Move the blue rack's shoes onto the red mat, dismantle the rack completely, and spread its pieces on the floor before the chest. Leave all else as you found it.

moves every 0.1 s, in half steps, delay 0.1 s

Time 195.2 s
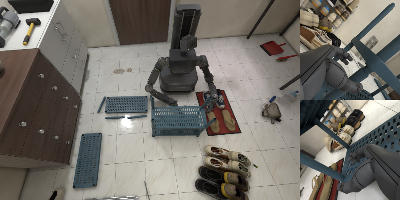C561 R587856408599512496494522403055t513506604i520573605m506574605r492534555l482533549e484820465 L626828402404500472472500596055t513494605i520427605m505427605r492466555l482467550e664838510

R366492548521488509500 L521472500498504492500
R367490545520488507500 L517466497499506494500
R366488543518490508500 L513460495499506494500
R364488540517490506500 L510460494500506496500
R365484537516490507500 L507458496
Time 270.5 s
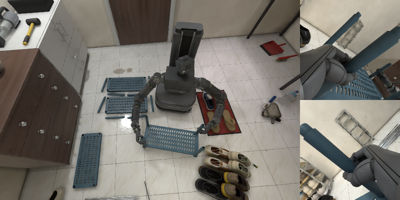C561 R476816316585501448448500415002t514530602i520546603m506543604r492537547l482535543e457825432 L598815344400500509509500600003t512471604i521453605m505457604r491463547l482465542e671817432

B502501499
hold
B502500499
B510502495
B524507487
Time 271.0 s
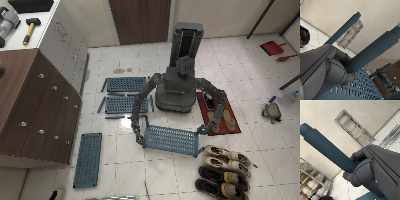C561 R475815315585501447447500415002t514530602i520546603m506543604r492537547l482535543e457825431 L598815342400500510510500600003t512471604i521453605m505457604r491463547l482465542e671817431

B537511480
B544512477
B543511477
B535509481
Lt506466481 B520506489
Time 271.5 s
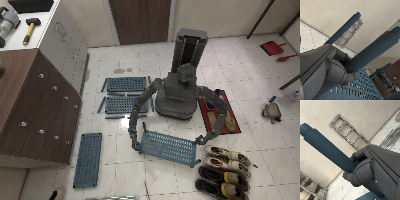C561 R466816302581501442442500419002t514530602i520546603m506543604r492537547l482535543e456825419 L591815321401500517517500599003t513471604i521453605m505457604r491463547l482465542e670817403

B510503492
B516502482
B531503466
B542505455
B542505454
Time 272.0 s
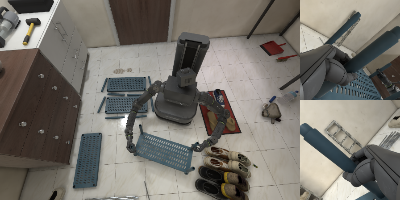C561 R452816296575501434434500425002t514530602i520546603m506543604r492537547l482535543e453825415 L578815304403500526526500597003t512471604i521454605m505457604r491463547l482465542e666817383

B533504463
B518503480
B511502488
B519502479
B534504463
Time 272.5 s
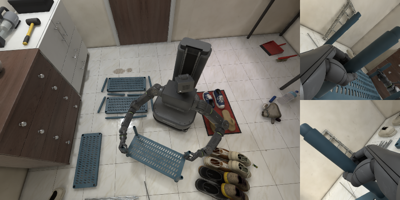C561 R436815295568501427427500432002t514530602i520546603m506543604r492537547l482535543e448825412 L561815290407500536536501593003t512471604i521454605m505457604r491463547l482465542e656817356

B543505454
B541505456
B531504467
B515502483
B511502487
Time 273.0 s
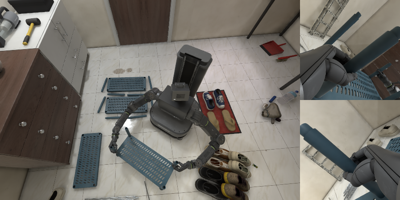C561 R412816296557501418418500443002t514530602i520546603m506543604r492537547l482535543e442825410 L535815272413500549549500587003t512471604i521454605m505457604r491463547l482465542e639817324

B522503476
B536504461
B543505454
B540505457
B528504470
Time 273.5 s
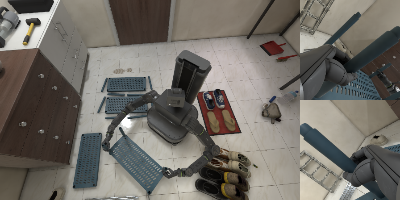C561 R395816299548501412412500452002t514530602i520546603m506543604r492537547l482535543e437825409 L515815262418500558558500582003t512471604i521454605m505457604r491463547l482465542e623817302

B511502487
hold
hold
hold
Rt505530484i496482491
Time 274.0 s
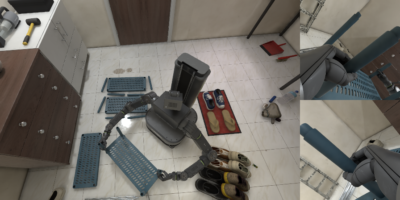C561 R387815301543501410410500457002t514530602i520546603m506543604r492537547l482535543e434825409 L505815258422500562562500578003t512471604i521454605m505457604r491463547l482465542e614817292

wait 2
R500498500500500500500 L500498500 B500500499
B502502490
B506506476
B510509461
B513511448
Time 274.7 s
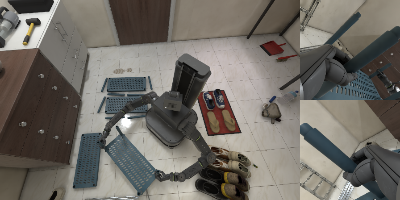C561 R384816305540501408408500460002t513530602i520546603m506543604r492537547l482535543e435825411 L500815257424500565565500576003t512471604i521454605m505458604r491463547l482465542e611817288

B516513438
R501496502 B518515433
B518515431
B517514433
Lt505466481m499512492 B515512440
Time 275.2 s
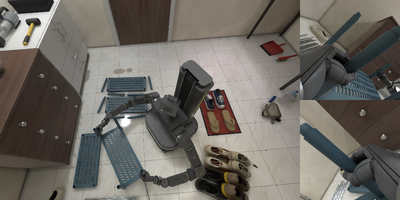C561 R369816332517501402402500483002t513530602i520546603m506543604r492537547l482535543e443825424 L471815259441500581581500559003t512471604i521454605m505458604r491463547l482465542e586817263

B512510450
B509508463
B505505478
hold
hold
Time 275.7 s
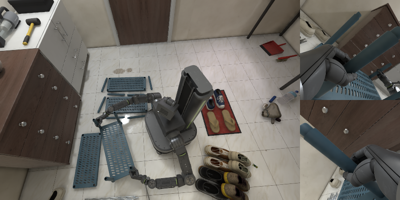C561 R363816354500501400400500500002t513530602i520546603m506543604r492537547l482535543e451825432 L451815265456500590590500544003t512471603i521454605m505458604r491463547l482465542e564817249

hold
hold
R519538510 L520538507500500500500
R539578517 L543578515
R555610524 L559610520
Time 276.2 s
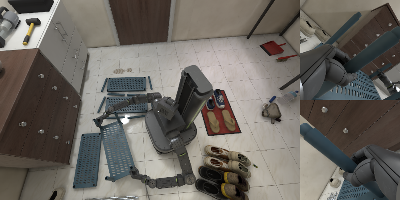C561 R363817354501501400400500499001t513530602i520546603m506543604r492537547l482535543e452826432 L451817265455500589589500545003t512471603i521454605m505458604r491463547l482465542e565817250

R559616527 L563618522e540550572
R552618528 L556620519e528546567
R542614522497500499500 L547614515e513540559
R525594516 L532596507e499534544
R512570509 L517572502
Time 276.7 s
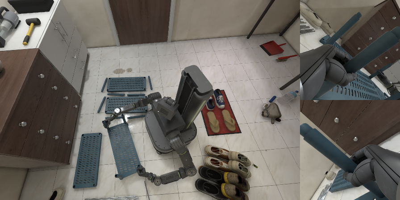C561 R374841359501501400400500499002t513530602i520546603m506543604r492537547l482535543e467838427 L463841269455500589589500545003t512471603i521454605m505458604r491463547l482465542e572828264

R503540505 L508542498
R498518505 L503518498
Rm499492496
hold
Lt504467482
hold
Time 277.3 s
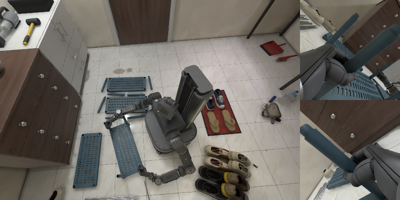C561 R376850359501501400400500499002t514530603i520546604m507543604r492537546l482535543e470840423 L465850270455500589589500545002t513471603i521453605m505458604r491463547l482465542e571831268

R498502505t502516494i498490496m499496498
Rt499500500i500499500m499500500
Rt500499500i500501500m500501500
Rt500499500i500501500m500502500
Rt500500499i499501499m500502499
Rt499499499i500502499m500503499
Rt498492500i500510500m500513499r500500501l500499502 Lt503467483i494523489
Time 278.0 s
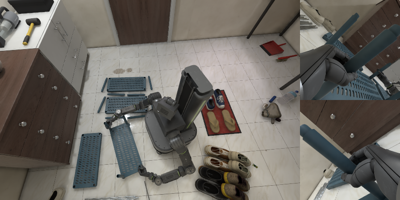C561 R376850360501500400400500499009t515526603i520549604m507546605r492536547l482535543e470841423 L465850270455500589589500545002t513471603i521453605m505458604r491463547l482465542e571831268

Rt498484501i501517502m501521500r500498505l501498503
R500498500t498476501i500520502m499523501r500499504l500498505
R500498500501500502500t499483501i500516501m498518501l500499503
Rt500493501m498509501r500498503
Rt500501500r500498503l501500501
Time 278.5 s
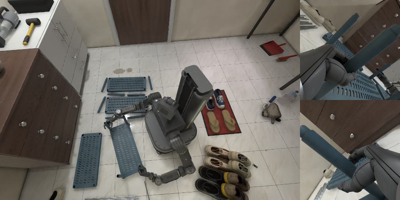C561 R376851360501500400400500499052t513505604i520569606m506570605r492535551l482533547e470841423 L465850270455500589589500545003t513471603i520453606m505458604r492463547l482465542e571831268

Rl501500501
Rr500500502
Rl500500502
hold
Rr500501501
Lt502467483i494524488m499511493
R499498503r499501501
R500498509
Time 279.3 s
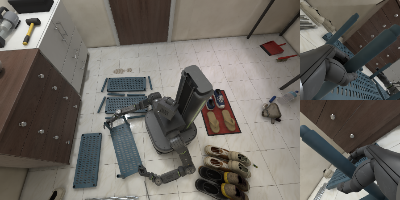C561 R376851360501501400400500499055t513506604i520573605m505573606r492534555l482533550e470841423 L465850270455500589589500545003t513471603i520453606m505458604r492463547l482465542e571831268

R500498532 Lm499510494
R500498566
R500492582504500507500
R501484580512500516500 Lt502467483m501513491
R502464561522500527500
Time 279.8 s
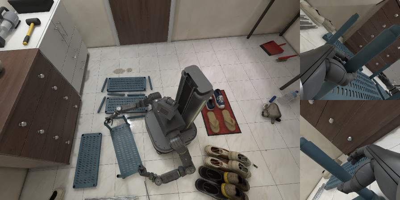C561 R376850371500502400400498500055t513506604i520573605m505573606r491534556l482533550e471840427 L465850270455500589589500545003t513471603i520453606m502458604r492463547l482465542e571831268

R506442543528498533500
R511418528531498535500e504472564 Lt501467483i494524487m500511493
R517402514533494534500e500462573
R526390497535492533500e494450579
R535384480534490532500e488440580
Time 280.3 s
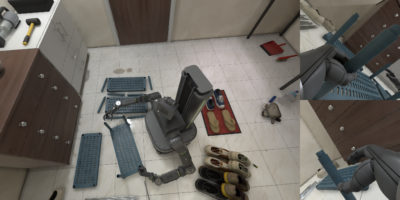C561 R378836378499524403403475495055t513506604i520573605m505573606r491534556l482533550e472835439 L465850270455500589589500545002t513471603i520454605m505458604r492463547l482465542e571831268

R544384464534486532500
R554390449534484529500
R563400433535482526500
R573414418535480526500
R579430408534478524500
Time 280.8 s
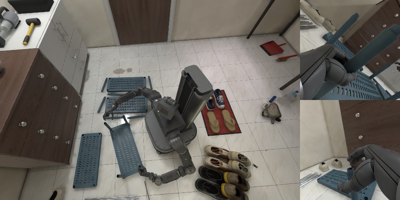C561 R388814369501548413412459476055t513506604i520573605m505573606r491534556l482533550e467819455 L465850270455500589589500545002t513471603i520454605m505458603r492463547l482465542e571831268

R584448400532476524500
R585466395531476522500
R588482391530476520500
R587498389530476520500
R585514390529474518500
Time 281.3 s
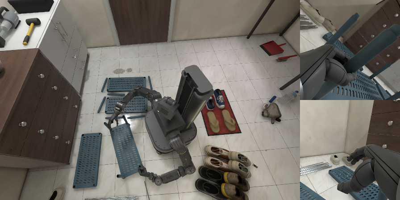C561 R406806347505568427426454452055t513506604i520573605m505573606r491534556l482533550e457813453 L465850270455500589589500545002t513471603i520454605m505458603r492463547l482465542e571831268

R583528391526474518500
R582540392526474518500
R580550393524474519500
R577560397523472517500
R574570403523472517500
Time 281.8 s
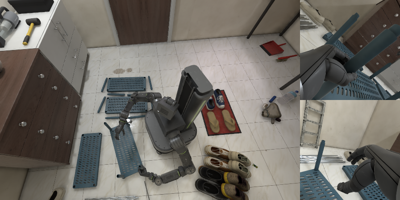C561 R424815325507582443443456431055t513506604i520573605m505573606r491534556l482533550e449821435 L465850270455500589589500545002t513471603i520454605m505458603r492463547l482465542e571831268

R572578407523470517500
R567588412523470517500
R563596416521470518500 Lt500467483i495522489m499510494
R556604425521468518500
R551610432521468518500
